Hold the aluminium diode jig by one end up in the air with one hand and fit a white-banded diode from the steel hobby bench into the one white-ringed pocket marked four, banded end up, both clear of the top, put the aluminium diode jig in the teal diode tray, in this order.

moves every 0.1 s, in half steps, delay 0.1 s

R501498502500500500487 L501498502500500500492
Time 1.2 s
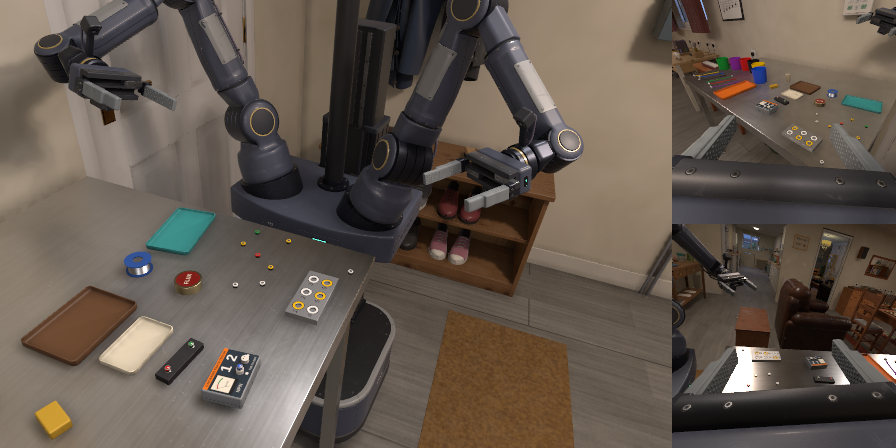C534 R427574444584513448453472416110e421537534 L555591416411521461463513592110e573531491

R506504499503502501500 L496502500502498499500
R514516493504502503475 L485506496505492497484
R527532487509504505500 L471512494508484494500
R539546479514508506463 L456518493513478491492
R548554474518510509500 L449526492517474489500
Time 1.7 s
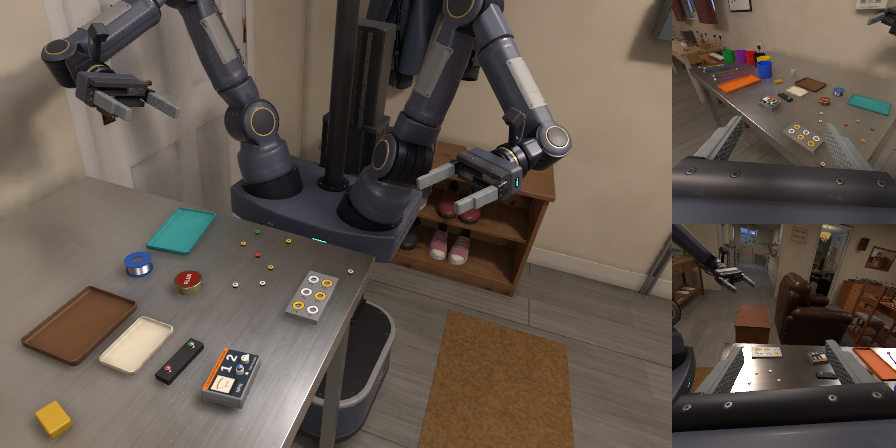C534 R431578442583517447451475416088e421537534 L550593415414525455456511589088e572531495

R556562468519512511479 L443532492519470489494
R556564468519512511500 L444536494519470489500
R559566466519512511488 L443538497519468489500
R557564467519512511500 L444542499519468489500
R562566467520512510487 L443544501521468488500
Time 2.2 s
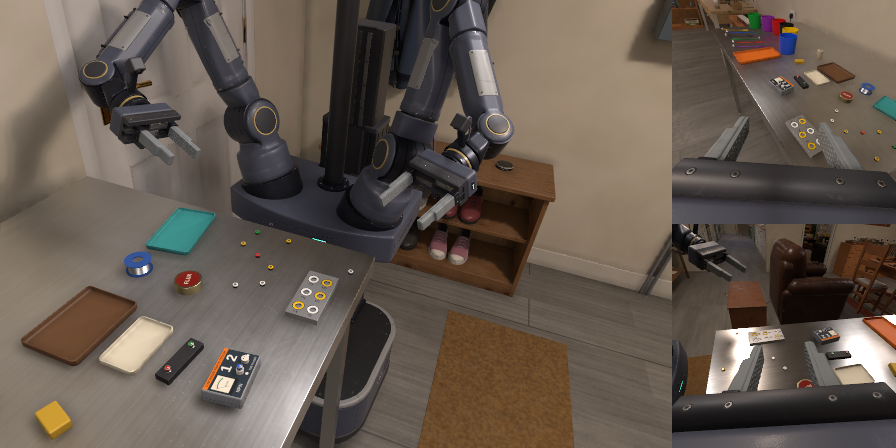C534 R445594434575533443445485418047e422536532 L536602412431542440435502576080e568533510

R562568467520512510500 L444548503521470488500
R563570465520512513487 L445550505519470489500
R563570465519512511500 L445554507519470489500
R567572465519512511500 L445560511521470488500e534494441
R566576466519512511500 L445564511521470488500e553496394
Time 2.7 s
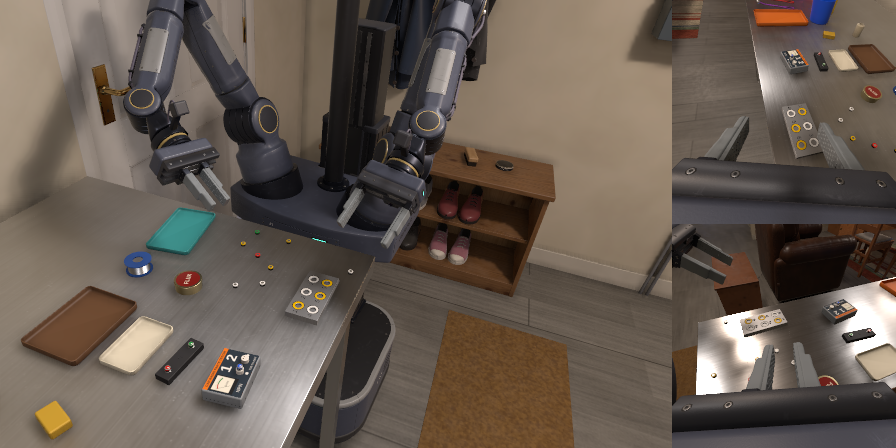C534 R463614424565551444437494422021e420538520 L520617413456561434416498554080e571533508

R567578465519510511500 L448566512516470488500e545498351
R561576466518510509500 L453568514516474488500e512500329
R557576470515510508500 L457568512513476491500e483510321
R541566480510508506500 L470560511510482493500e470518348
R524550490506504504500 L482548509505488496500e469522391
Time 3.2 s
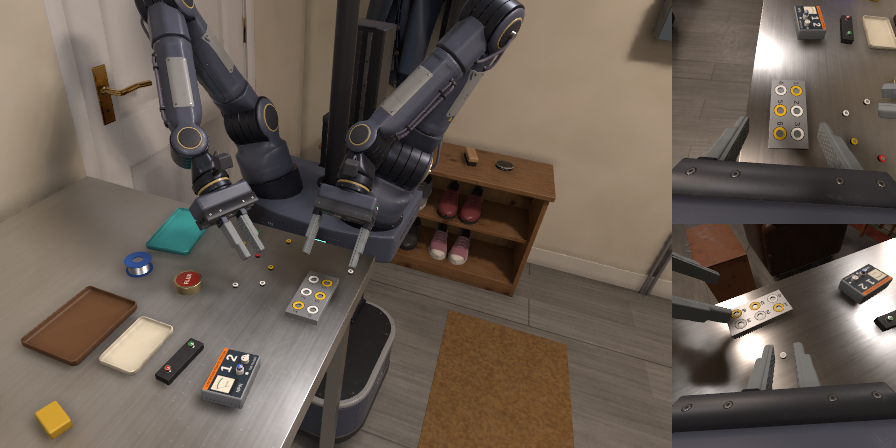C534 R477632416556563447432499427021e421542503 L508632416475572435406499535080e576533476

R510528497 L492528506
hold
hold
hold
hold
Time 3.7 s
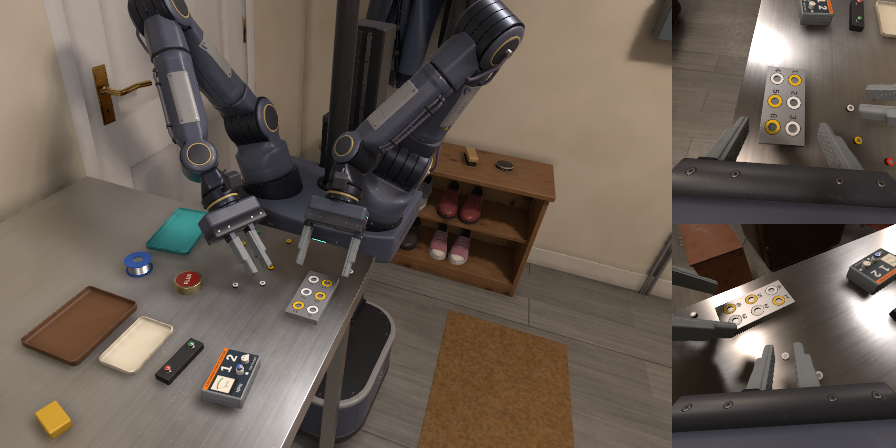C534 R479638415555565447431500428021e420546496 L507638417479573435405500532080e571536460

L501500502
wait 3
R506504499 L500506496502500499500
R511510495 L497514490
R512516492 L497522488
R505518493500502500500 L496522493
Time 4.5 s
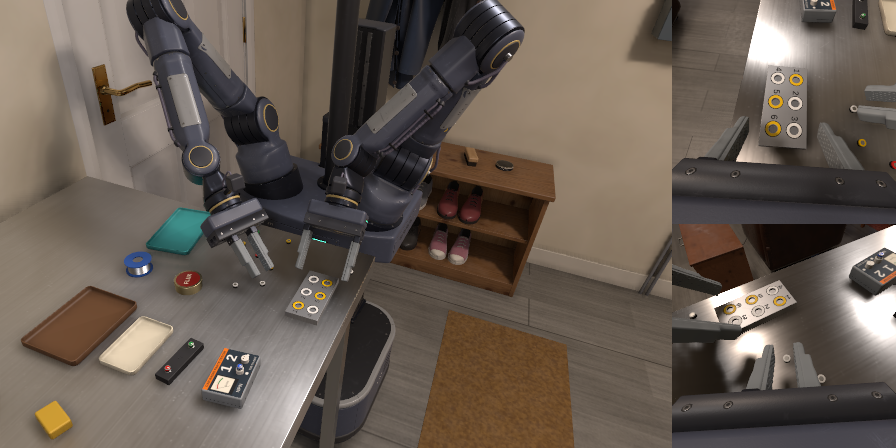C534 R480640414555565447431500428021e419548494 L506640415479574436405500532080e570538456

R504516498 L498518496
R500514500 L500514500
R501508502 L501508502
hold
hold
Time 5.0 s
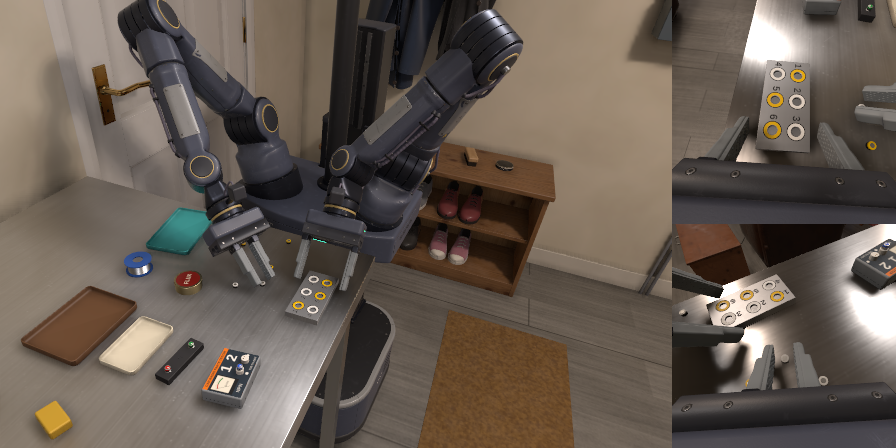C534 R481643413555565447430500428021e416551491 L506644414479574436405500532080e568540451

R501498502500500500486 L499498503500500500460
L499500503500500500460
L501500502500500500460
hold
L501498502
L499498503500500500460
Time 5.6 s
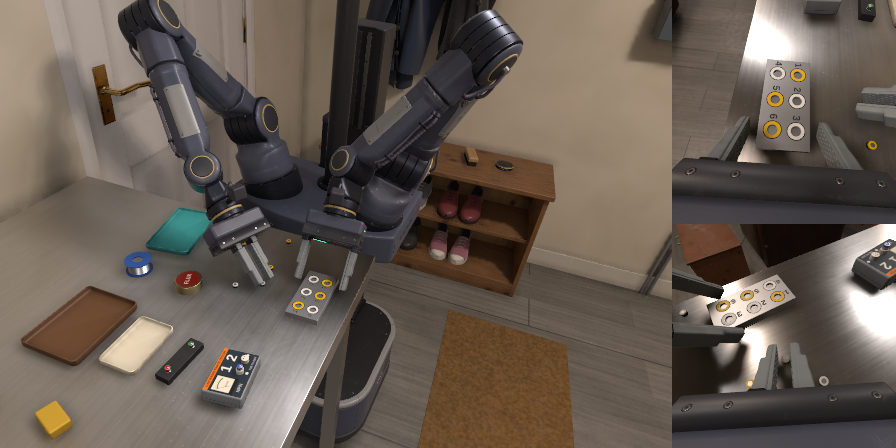C534 R481643413555565447430500428009e417551491 L506644414479574436405500532063e568540450

L501498502500500500460
L501498502500500500490
L501498502498500501490
L500498500498500501490
L498498501500500500500
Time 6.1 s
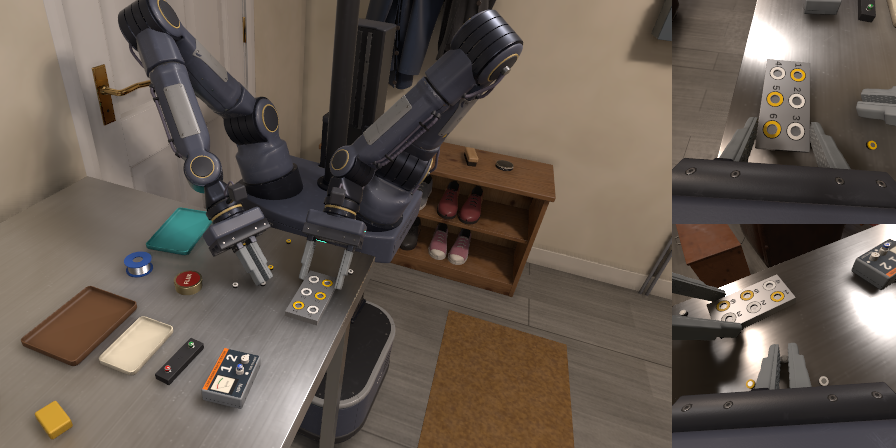C534 R481643413555565447430500428009e417551491 L506644414479574436405500532060e568540450

hold
hold
hold
L501498502
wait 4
L502496504
hold
hold
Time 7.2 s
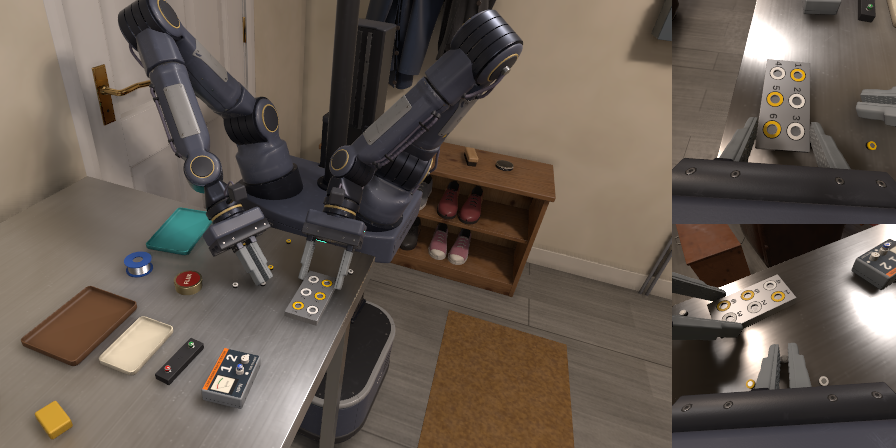C534 R481643413555565447430500428009e417551491 L506644414479574436405500532060e568540451

hold
R499484503 L497486504
R496464502 L492474506498502501500
R486438503500504500500 L474458515498510501500
R475422503500506500500 L452450526498516501500
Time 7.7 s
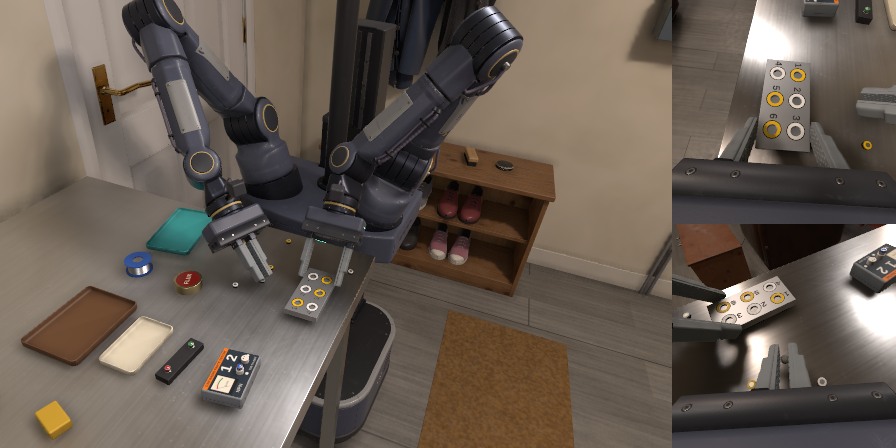C534 R480638413555565447430500428009e422545496 L505641415478574436405500532060e570538456

R463416507500508500500 L427446538498522501500
R457422508501508502500 L413452545500526500500
R451428509500510500500 L404454549500530500500
R452438510500510500500 L405460551498528501500
R451452513500510500500 L407464552498526501500
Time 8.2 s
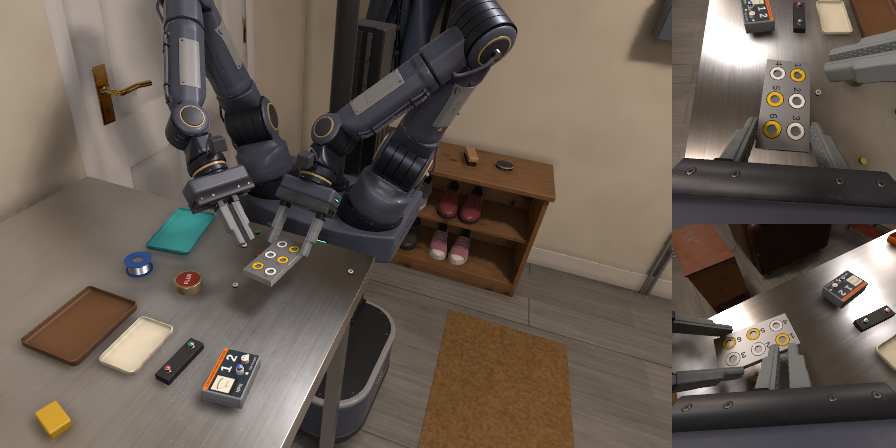C534 R470619414551565443425500434009e430535513 L485629425466574442414500552060e565536457

R451464513500510500500 L411466550498524501500e459510462
R460492513500508500500 L434474537499518503500e468508471
R474518511500506500500 L461484521499510503500
R487526506 L483492511
R496518502 L496496506500502500500
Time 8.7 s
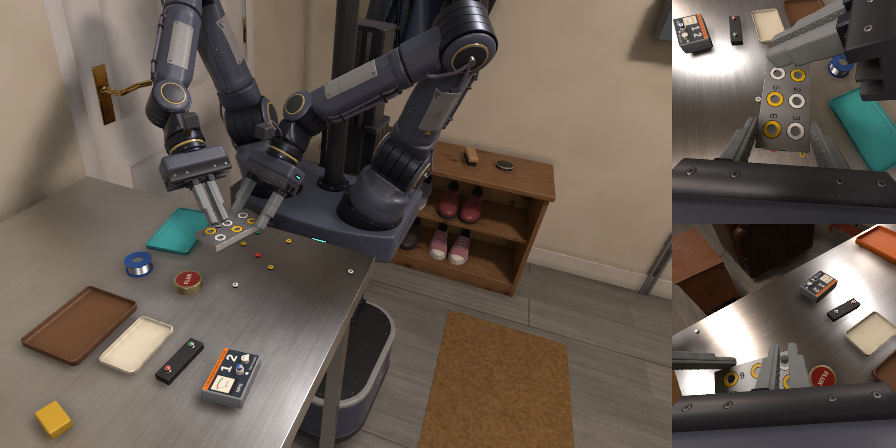C534 R460615417547565440421500439009e429534518 L469623434457574448423500564060e558538451

R501508502
hold
hold
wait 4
R501502502
R504506503
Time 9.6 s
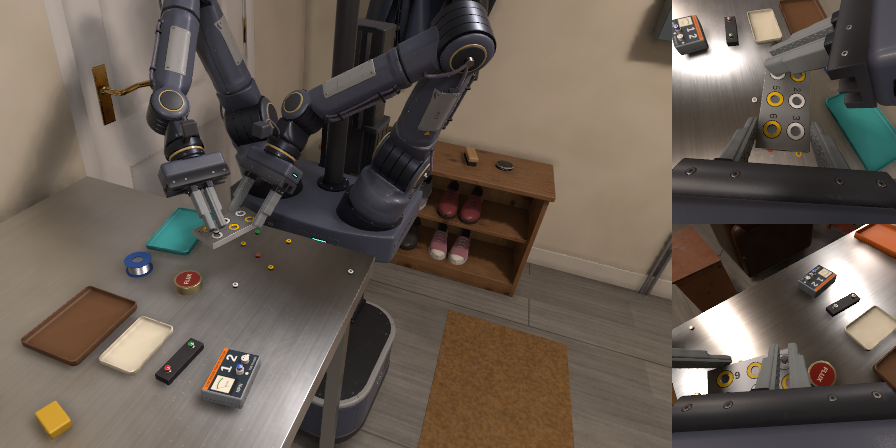C534 R460617417546565440420500439009e429534517 L468623434457574449424500565060e558538451

R504506503
R502506504
R501506502
R501506502
hold
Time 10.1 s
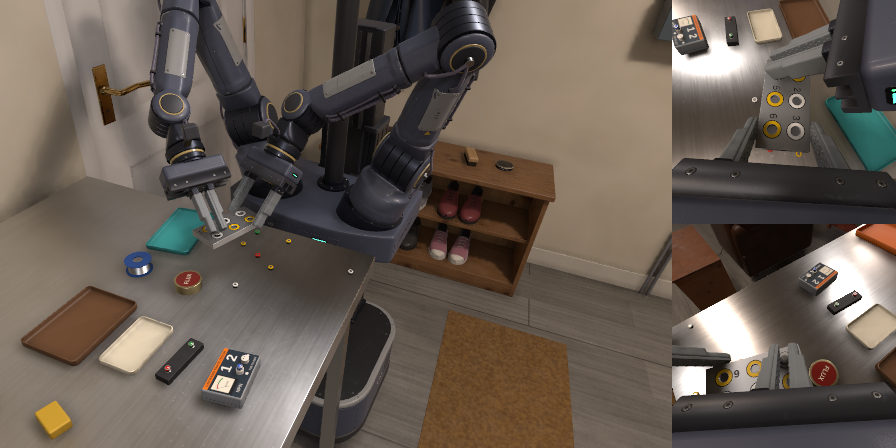C534 R460619417546565440420500439009e428535516 L468623434457574449424500565060e558538451

hold
hold
hold
R501500502500500500510
hold
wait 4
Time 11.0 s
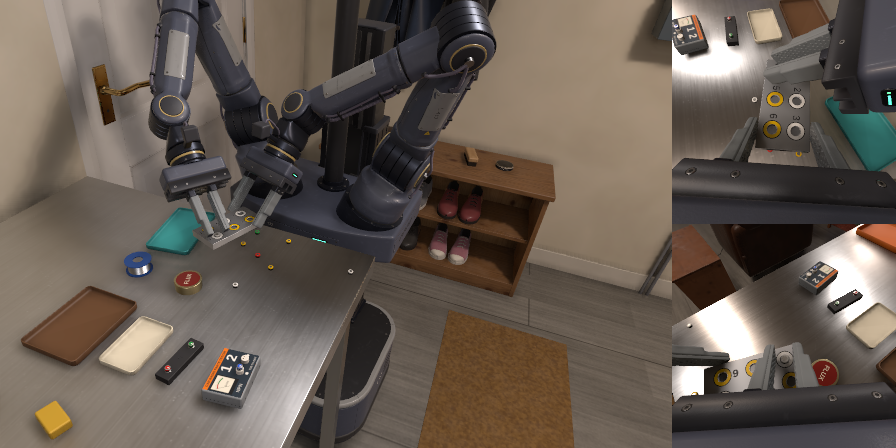C534 R460620417546565440420501439019e428535516 L468623434457574449424500565060e558538451

R501496502
R496486502498502501500
R486472503498506501500 L499498503
R462466503500514500500 L490500512498496501500
R436466502500522500518 L478504524498490501500
R413470505498530501500 L459508543498482501500
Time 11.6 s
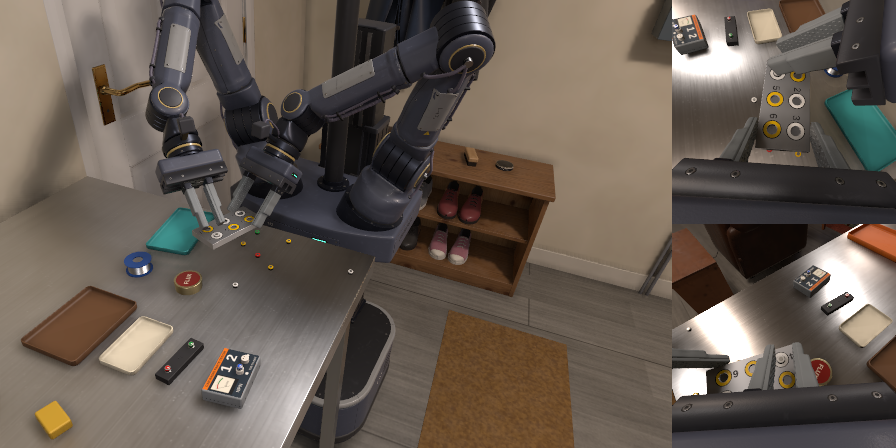C534 R455615418542565437417500445019e429534521 L467623435458574448422500563060e554539449

R402476508498536501536 L443514557498474501500
R394480512497538499500 L432516565500470500500
R394480512497538499531 L426518567500466500500
R400480514498538501500 L424520564499466503500
R405480515498536501500 L423524560499466503500
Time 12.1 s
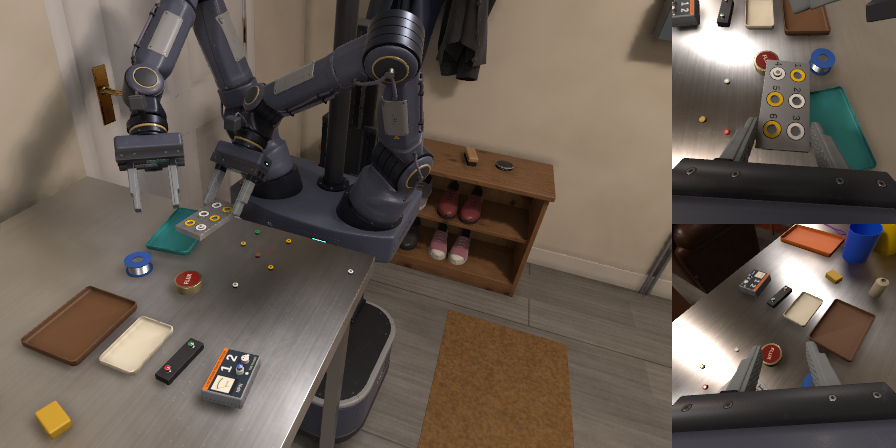C534 R429609419521563425404500473059e430533531 L451628450473574438409501541060e518545449

R412480516498534501500 L425530552498468501500
R425480515500530500500 L434534542498472501500
R452484510500522500500 L455536527498480501500e426548527
R474490506500512500500 L476532514501488502500
R493496504 L494518505
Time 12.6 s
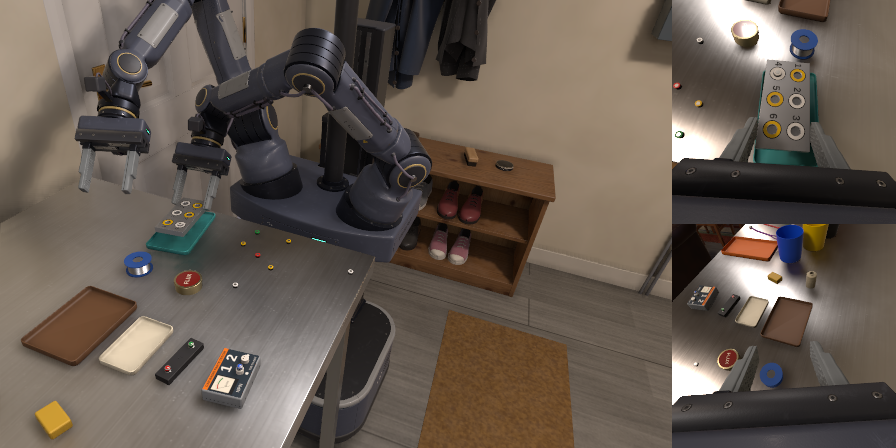C534 R410605423502563422400500498059e431533535 L434637460488573433402501518060e495557458

L499504503
L503498501
hold
hold
L503498501
R504498500
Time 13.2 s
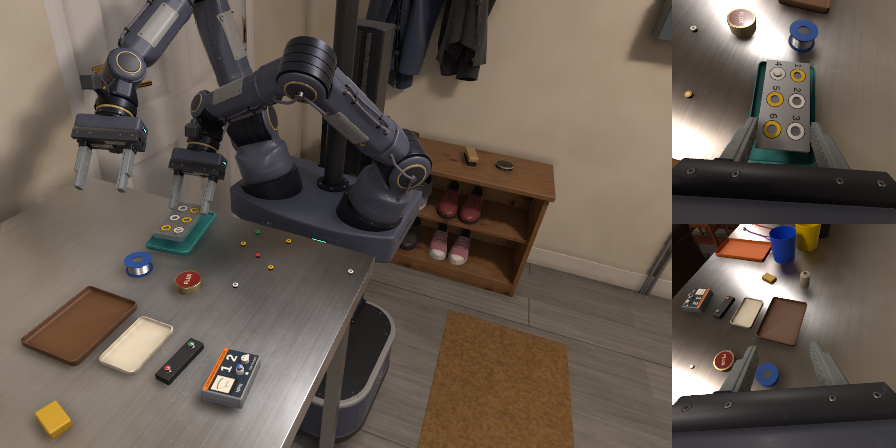C534 R409605423501563422400500499059e431533535 L433638460488574434401500517060e495557458

R506498499
L504498500
hold
hold
hold
L503508501497500499500
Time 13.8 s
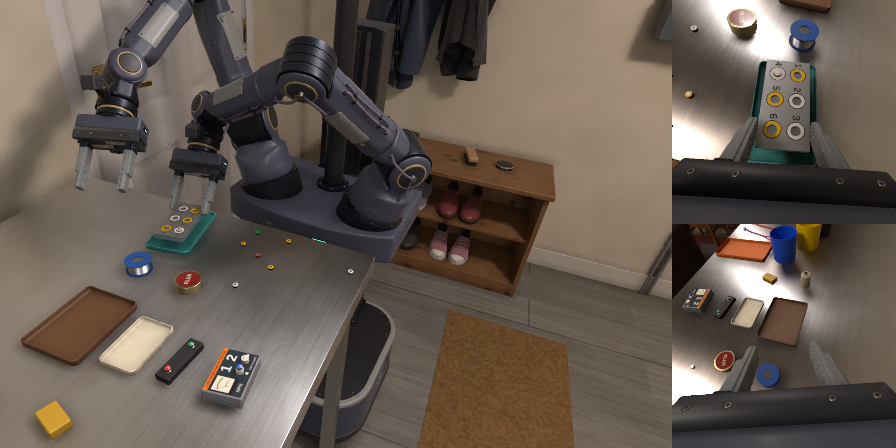C534 R410605423501563422400500499059e431533535 L434638460488574434402500517060e495557457

L504518503
L504522503
L503516501498500501500
L503508501
hold
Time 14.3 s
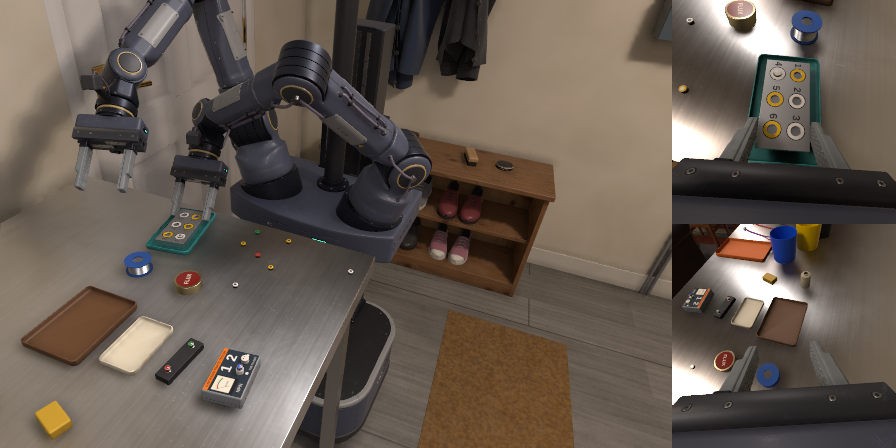C534 R410605423501563422400500499059e431533535 L434643460489573433401501517060e493559458

hold
L503500501500500500510
L503500501500500500503
L503494501
L503484501
L503466501500500500527
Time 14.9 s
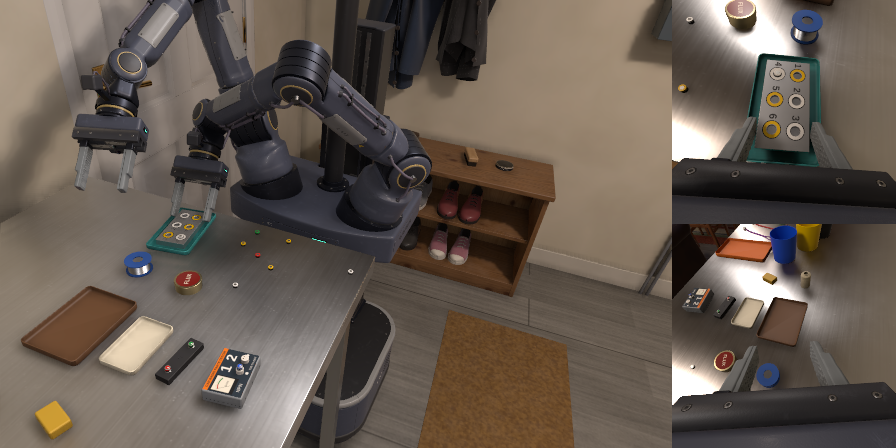C534 R410605423501563422400500499059e431533535 L434642460489573433401501517063e493559458

L504452498
L508434494
L514424488
L520416486
L524424481
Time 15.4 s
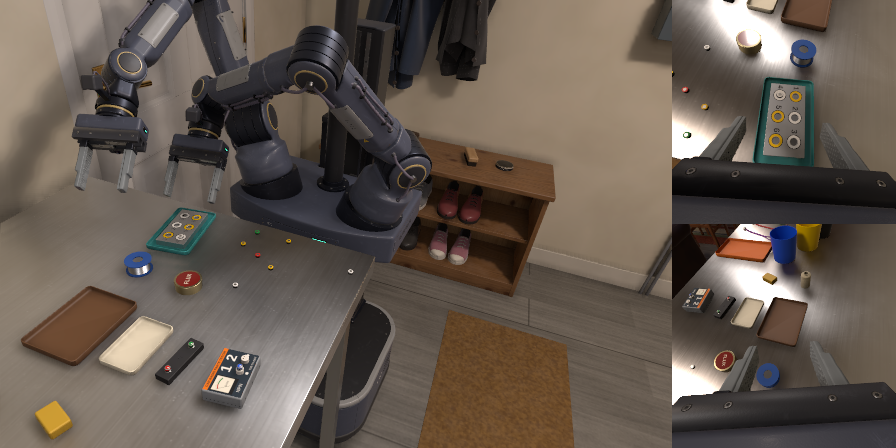C534 R410605423501563422400500499059e431533535 L436625458489573433402501517090e502551457

L522436482
L517456485
L513474489
L507490496
hold
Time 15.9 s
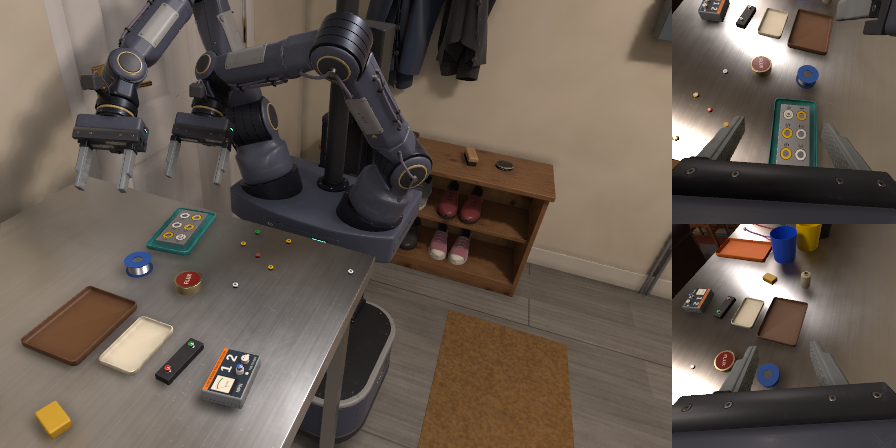C534 R410605423501563422400500499059e431533535 L440616455489573433401501517090e509547456

hold
L503498501
hold
hold
hold
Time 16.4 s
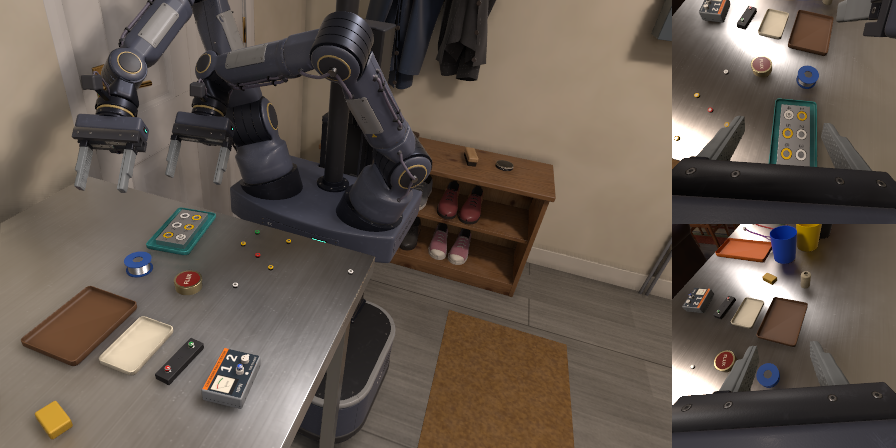C534 R410605423501563422400500499059e431533535 L440615455489573433401501517090e509546456

hold
hold
hold
hold
hold
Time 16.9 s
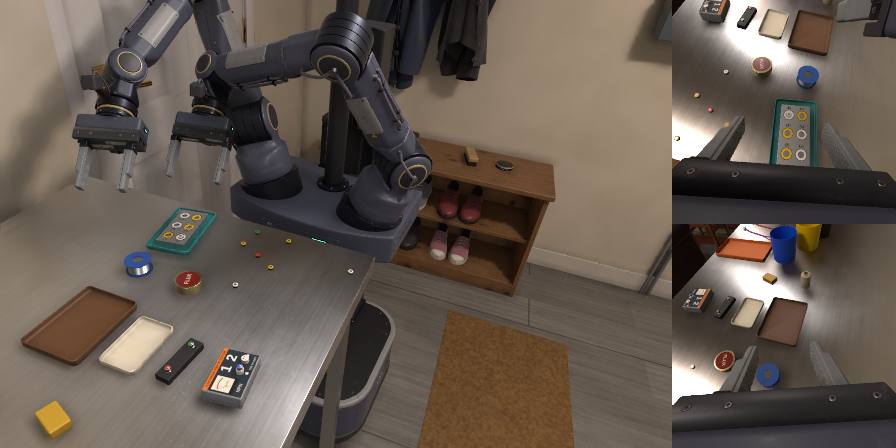C534 R410605423501563422400500499059e431533535 L440615455489573433401501517090e509546456

done
